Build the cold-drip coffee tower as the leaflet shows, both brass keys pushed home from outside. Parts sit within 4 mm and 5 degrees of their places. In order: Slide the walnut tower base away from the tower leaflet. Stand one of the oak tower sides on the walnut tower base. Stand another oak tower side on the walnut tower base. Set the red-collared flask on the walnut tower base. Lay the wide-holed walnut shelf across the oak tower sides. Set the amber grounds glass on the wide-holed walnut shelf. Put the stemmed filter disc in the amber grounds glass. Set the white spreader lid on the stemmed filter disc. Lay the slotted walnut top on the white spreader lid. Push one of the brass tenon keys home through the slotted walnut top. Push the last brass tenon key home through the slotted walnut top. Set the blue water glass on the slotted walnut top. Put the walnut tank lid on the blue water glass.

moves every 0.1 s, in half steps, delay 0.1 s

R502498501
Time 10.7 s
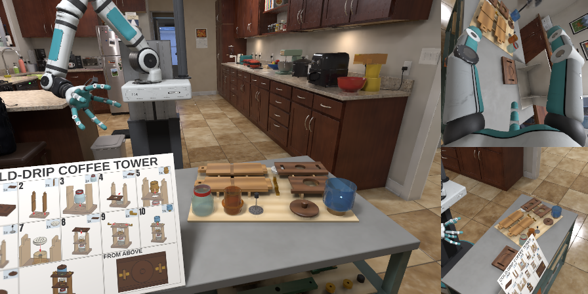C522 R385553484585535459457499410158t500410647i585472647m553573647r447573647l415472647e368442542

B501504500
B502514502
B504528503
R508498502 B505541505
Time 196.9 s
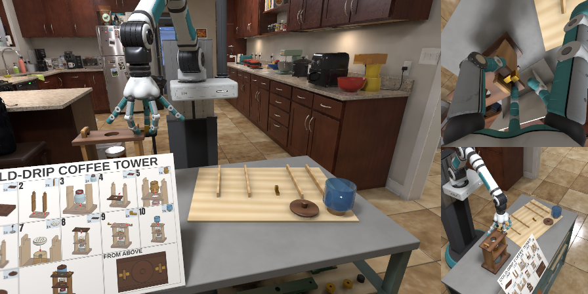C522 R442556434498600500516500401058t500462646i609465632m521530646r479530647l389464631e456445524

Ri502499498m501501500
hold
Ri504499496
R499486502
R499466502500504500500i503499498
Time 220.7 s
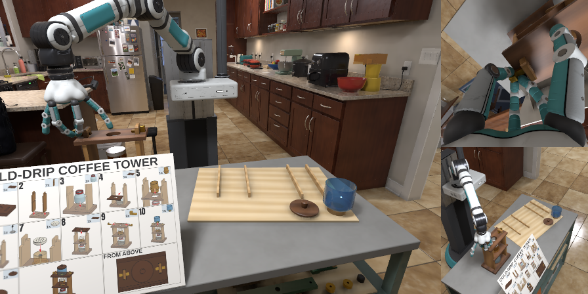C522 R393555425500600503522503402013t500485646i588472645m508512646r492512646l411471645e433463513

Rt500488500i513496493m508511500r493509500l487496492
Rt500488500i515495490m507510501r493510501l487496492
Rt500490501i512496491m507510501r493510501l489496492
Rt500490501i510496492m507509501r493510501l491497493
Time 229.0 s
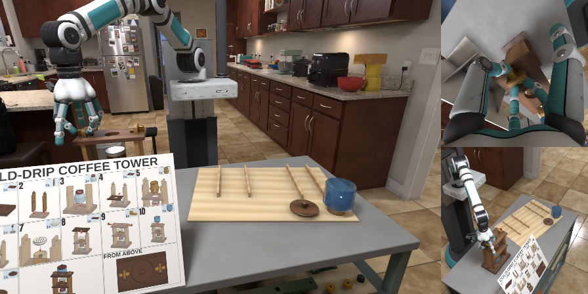C522 R398555426500600500598500518033t500476644i589471645m514520645r486520645l409470644e436459515

R501496503t500496502i513496492m502503502r498503502l487496492
R501494503i512496492m502502501r498502501l489496492
R501488503i509497493l491497493
R501482503t500499500i508497493l494498494
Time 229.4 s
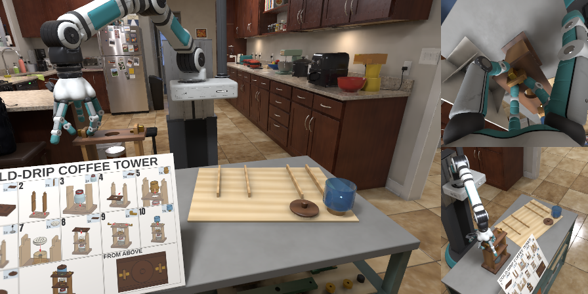C522 R398554426500600500598500518040t500472646i604466636m516523646r484523646l394466635e436459515

R501476503
R502472501i504499497l499499498
R502472501l498499498
R501478503l498499498
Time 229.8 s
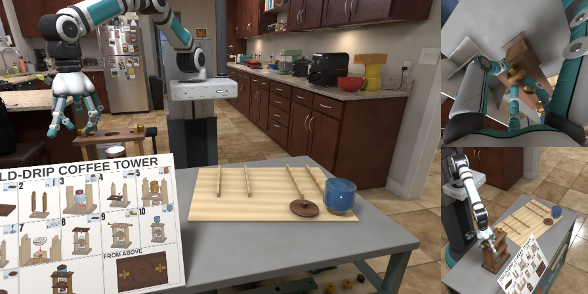C522 R398550426500600500598500518041t500471646i612463629m517523646r483523646l391465633e436458516

R501486503
R501492503l496499496
Rl496499496
hold
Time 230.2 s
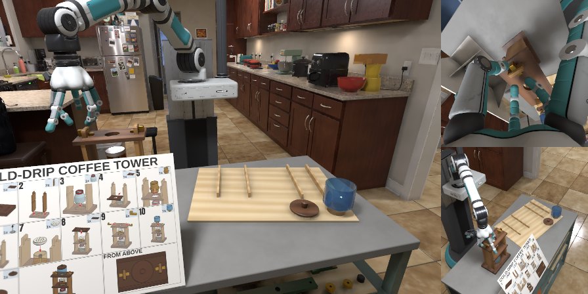C522 R398547426500600500598500518041t500471646i613463629m517523646r483523646l392465633e437457517

hold
R514484505492498502500
R530470506484498506500
R555460508472498510500
R575464510461498512500
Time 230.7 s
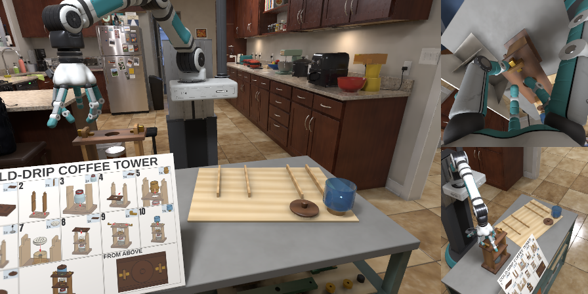C522 R401544426498600495598503518041t500471646i613463629m517523646r483523646l391465633e439452520

R591464511453498512500
R601466508452496511500
R604472503454496508500
R607478499457496503500
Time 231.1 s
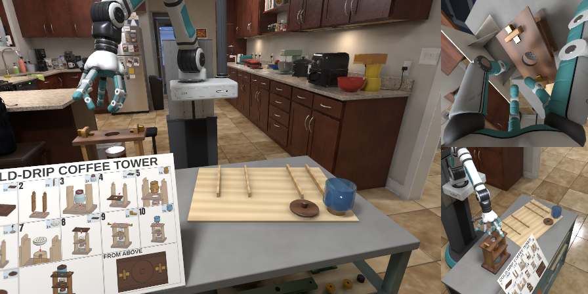C522 R419537427490593464597517517041t500471646i613463629m517523646r483523646l391465633e451436538

R606482497465496498500
R605484494472494495500
R605488491480494491500
R606492489488492489500
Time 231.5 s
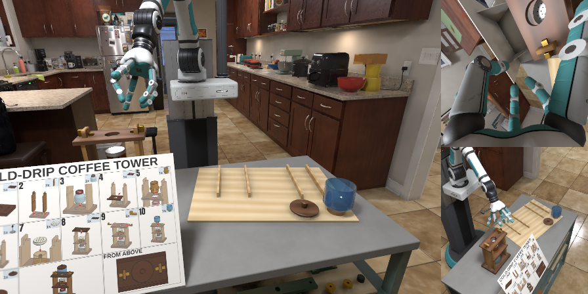C522 R442533425491580440597522515041t500471646i613463629m517523646r483523646l391465633e459431549

R604498488496492488500
R605500487499492487500
R607504485499494487500
R605510487501494488500
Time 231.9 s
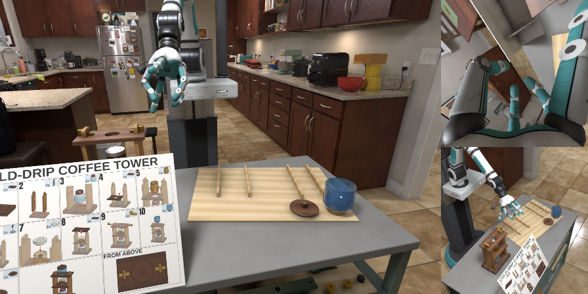C522 R464532422501577436597515519041t500471646i613463629m517523646r483523646l391465633e463431549

R604514486501492488500
R603516487501492488500
R603520487501494488500
R602526489501494491500
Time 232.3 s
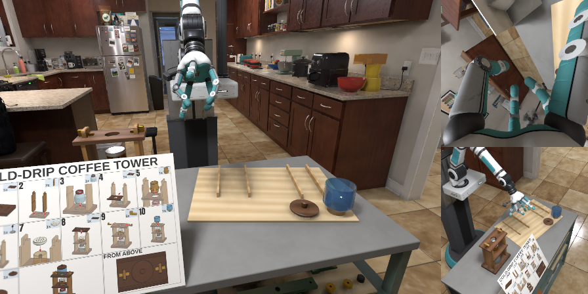C522 R487535419510577437597507523041t500471646i613463629m517523646r483523646l391465633e468433544

R602530489501492491500
R600532490502492489500
R599536492502494489500
R598540494501494491500
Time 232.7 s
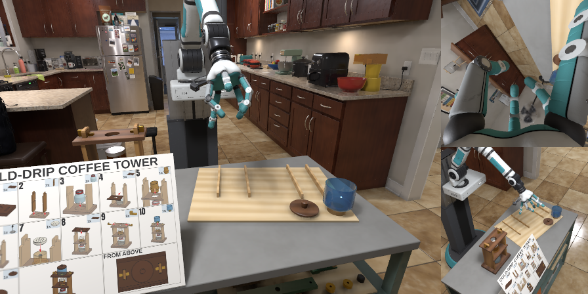C522 R510542416518577438596500528041t500471646i613463629m517523646r483523646l391465633e475437537

R596542497501494491500
R594544500503494492500
R593548502503494492500
R593550505503494492500
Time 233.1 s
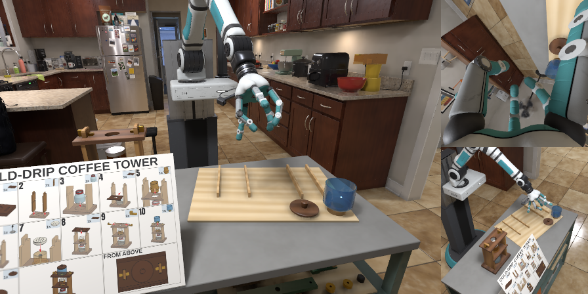C522 R531551415524577441595494531041t500471646i613463629m517523646r483523646l391465633e484444529

R591552508504494493500
R589554512504494493500
R588556516508494496500
R587556518508494498500
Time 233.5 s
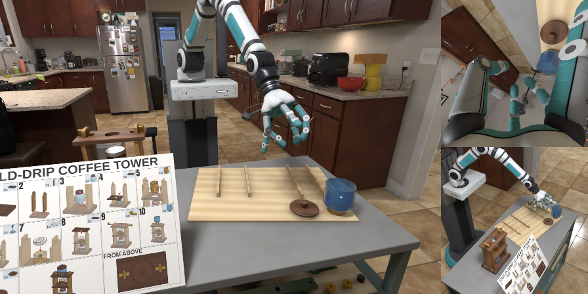C522 R551563416530578444593489535041t500471646i613463629m517523646r483523646l391465633e493453523

R585556521510496499500
R583558524512496501500
R582558529515496503500
R578556531515494503500
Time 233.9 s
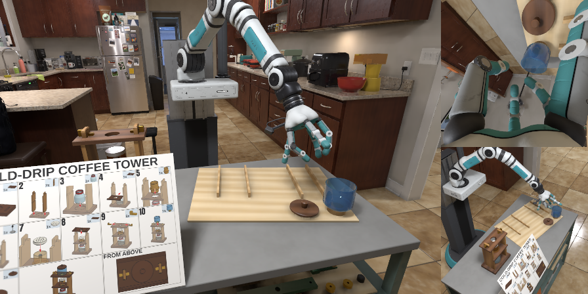C522 R570576420532582452592486537041t500471646i613463629m517523646r483523646l391465633e504464519

R563548528512496503500
R543536522509496504500
R524520514506498502500
R510508507
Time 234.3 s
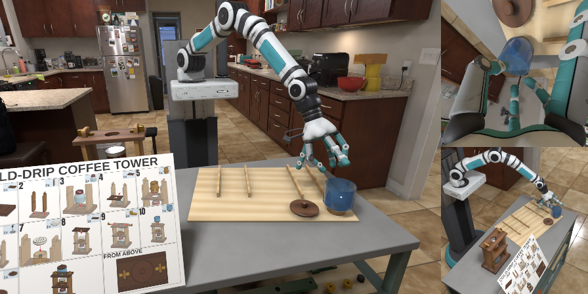C522 R584587426530587461591485538041t500471646i613463629m517523646r483523646l391465633e512475517

R503502502
hold
hold
hold
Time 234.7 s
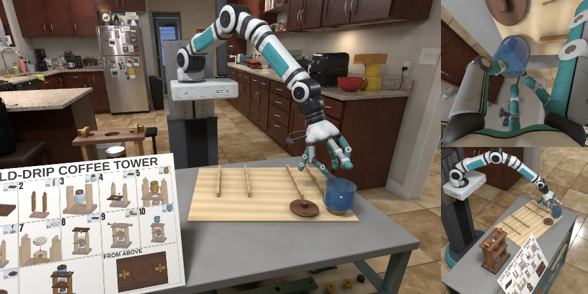C522 R586589426530587462591485538041t500471646i613463629m517523646r483523646l391465633e513477516

R496496502
Rl498499498
Rt500494502i497501502m504505502r496505502l501500500
Rt500476506i490503508m514520506r486520506l507502505
Rt500454504i481506513m526536504r474536504l515505509
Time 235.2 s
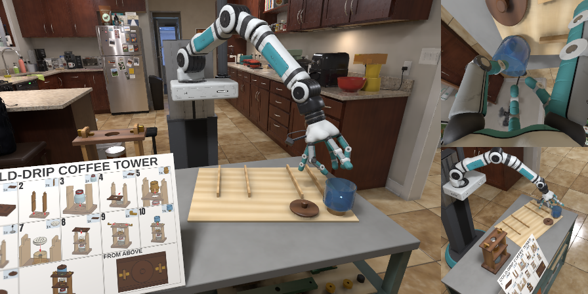C522 R585589427530587462591485538049t500467648i610464631m519526648r481526648l394465635e513476517

Rt500450498i478507513m530541498r470541498l517506509
Rt500467495i483506510m522531495r477531495l512504506
Rt500482495m512517495l507502502
Rm505506497
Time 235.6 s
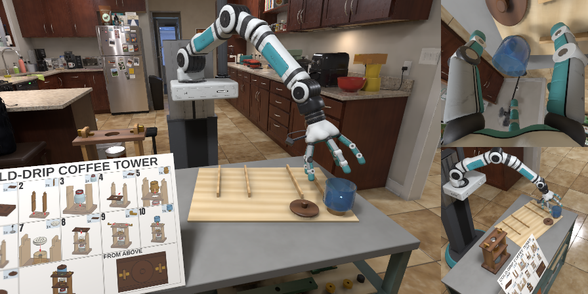C522 R585589426530587462591485538156t500414648i588471645m550569649r449570649l413472647e513476517

hold
R499498502t500504500i498500500m500500499r500499499
R501516491t500509500i495501500m498497500r503496499l504501500
R507538478t500511500i492502500m496494500r505494499l507502500
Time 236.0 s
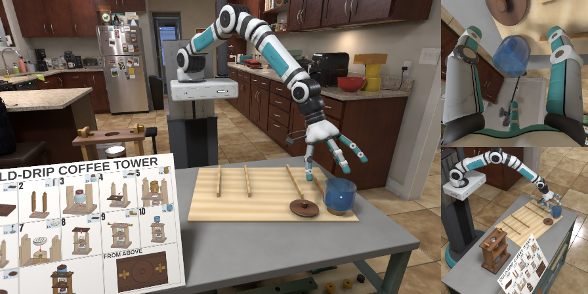C522 R586589426530587462591485538158t500412647i585473647m552572647r448572647l415472647e513477517

R509552472t500510500i491503500m494492500r505493500l509503500
R511552473500502500500t500508500i491503500m494492500r506493500l509503500
R510546478t500506500i491503500m494492500r506492500l509503500
R510538482t500504499i492503499m498497499r502497499l508503499
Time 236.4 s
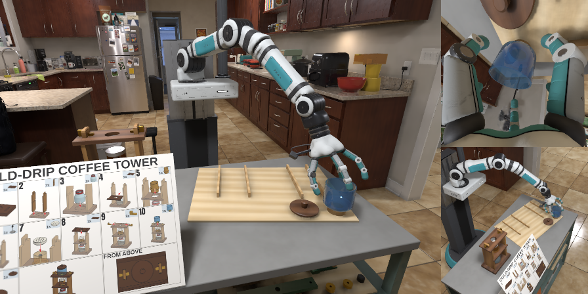C522 R588600420530588462592485537137t500425647i573476647m545562647r455563647l427476647e516488513

R505522489t500504499i497501499m498497499r502497499l502501499
Rt500499500i498501500m498497500r502497500l502501500
Rt500500501
Rt500498500i497501500m498498500l502501500
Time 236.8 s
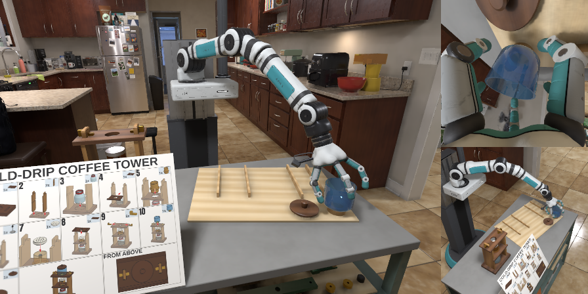C522 R590605418530588462592485537127t500428647i568478647m542558646r458558646l432478647e517496511

Rt500506501i489503501m493491501r506491501l510503501
Rt500502500i500500499m499500500r500499500l501500500
R497498501i503499500m502502500
R496498499
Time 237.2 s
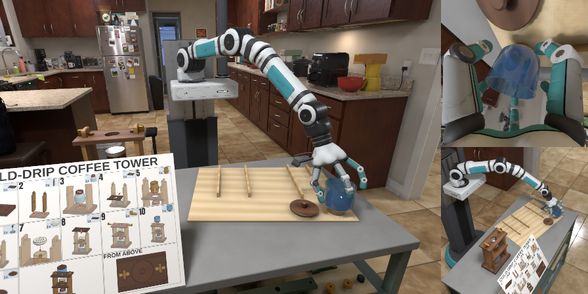C522 R590605418530587462592485537119t500431647i563479647m539554647r461554647l437479647e517496511

R494496501r499502500
hold
hold
hold
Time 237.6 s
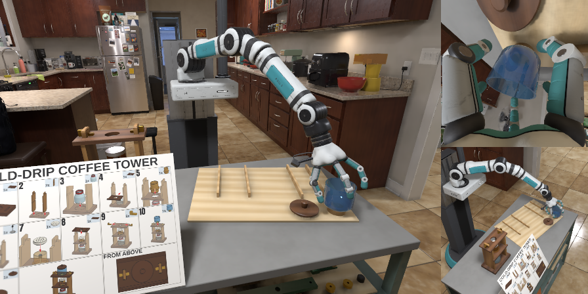C522 R589605418530587462592485537124t500430647i566478647m541556647r459556647l434478647e517496511

R497498501t500504500i498501500m498498500r501498500l501501500
R497500501t500508500i495502500m496495500r503496500l505502500
R497498501t500510500i492503500m494493500r505493500l508503500
Rt500509500i490503500m494492500r506491500l510503500
Ri489503500m494491500r507491500l510503500
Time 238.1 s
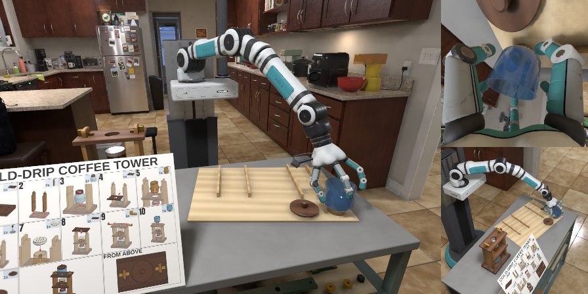C522 R589605418530587462592485537109t500439647i560480647m537551647r463551647l440481647e517496511

R498496503t500504500i489503500m493491500r507491500l511503500
Rt500504500i489504500m493490500r507491500l511503500
Rt500506500i502500500m493491500r500501500l500500499
Rt500508500m500499500r499501500
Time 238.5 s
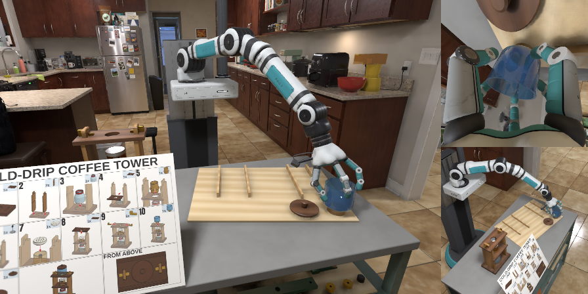C522 R589605418530587462592485537090t500445647i554482647m530541647r468544647l449483647e517496511

Rt500510499i501500499m501501499
Rt500504499i494502499m496494498r504494499l506503499
Rt500512497i479507497m486480494r513482496l520507497
Rt500521493i467511491m478469487r521471489l532511491
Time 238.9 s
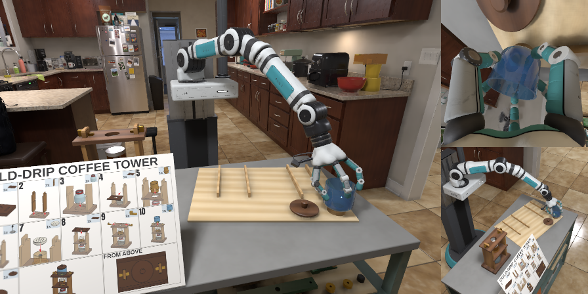C522 R589605418530587462592485537087t500450647i553483646m530541646r468544647l449483646e517496511

Rt500525492i464512489m476468485r523469488l535513489
Rr522470488
Rr521471488l533513489
hold
Ri465513489
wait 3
Ri466513489l532514489
R497492501
R497484501
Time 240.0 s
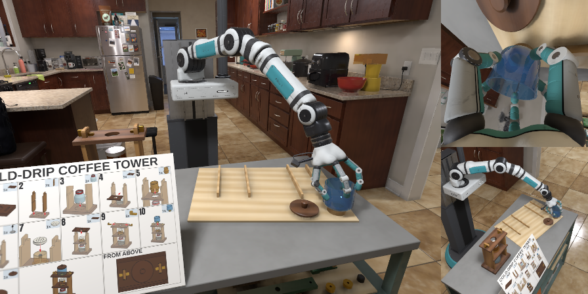C522 R589605418530588462592485537084t500451646i552483646m529539646r470542646l451483646e517496511

R497472501
R497462501
R496460502
R498464503
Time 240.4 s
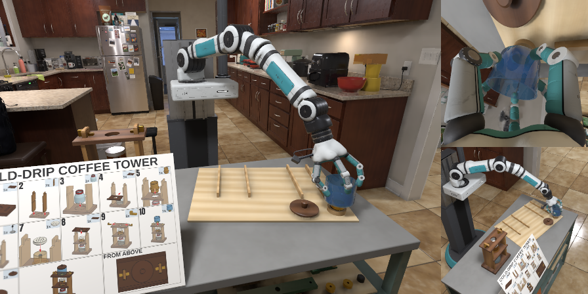C522 R589600418530587462592485537084t500451646i552483646m529539646r470542646l451483646e516493511

R498476503l532515489
hold
hold
hold
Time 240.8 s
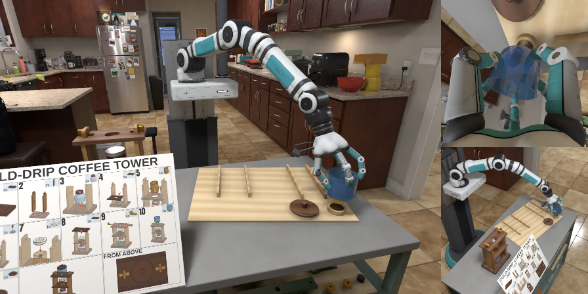C522 R589596418530587462592485537084t500451646i552483646m529539646r470542646l451483646e516490512

R476486503500502500500m477469486l532515489
R451472505500506500500
R423460506500508500500
R407456510500510500500
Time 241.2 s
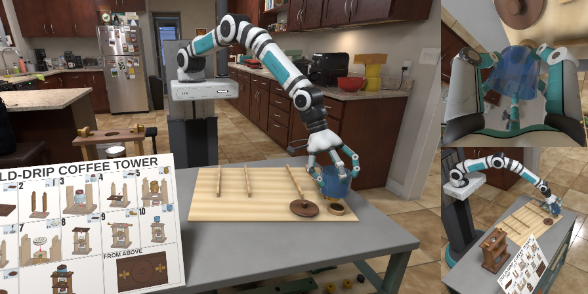C522 R583593418529587461593485535084t500451646i552483646m529539646r470542646l451483646e514485512

R398454508500512500500
R396456507500512500500i466514489l532516489
R396456507502512501500
R397456506502514501500
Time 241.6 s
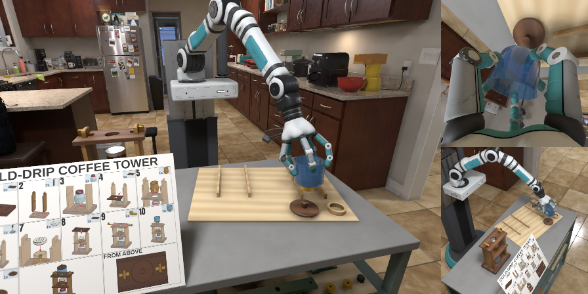C522 R561584420526587458595485527084t500451646i552483646m529539646r471543646l451484646e504469515

R397456506500514500500
R396456504500514500500
R396456504500516500500
R396456504502516501500
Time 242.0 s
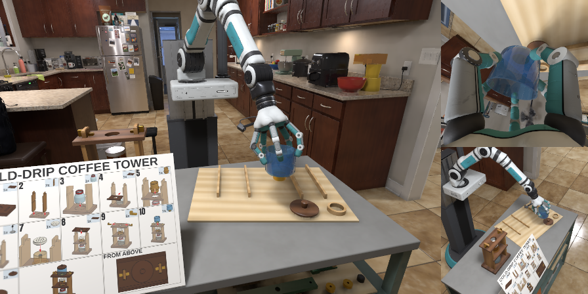C522 R539575420521587456597485517084t500451646i552483646m529539646r471543646l451484646e493457519

R396456504502516501500
R397454503500516500500
R397454503500516500500i466515488m476470486r520469488l531515489
R397454503500518500500
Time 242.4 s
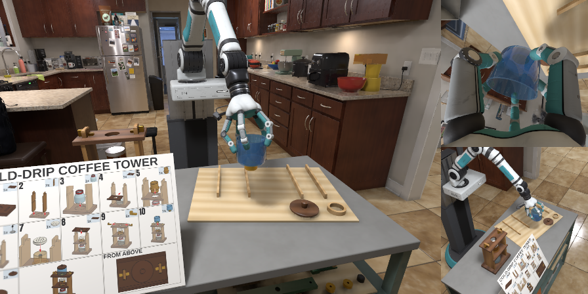C522 R518566421516587454599484505084t500452646i552483646m529539646r471543646l451484646e483448524

R397456503502518501500
R398456501502518501500
R396454500499518502500
R396454500499518502500
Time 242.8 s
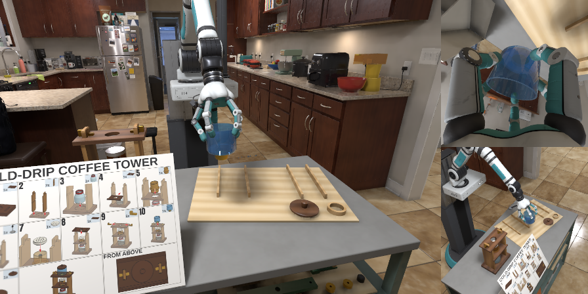C522 R496557421510588453598485492084t500452646i552484646m529540646r470543646l451484646e474441530

R397454498500518500500
R399454497500518500500
R399452497500518500500
R397452498500520500500
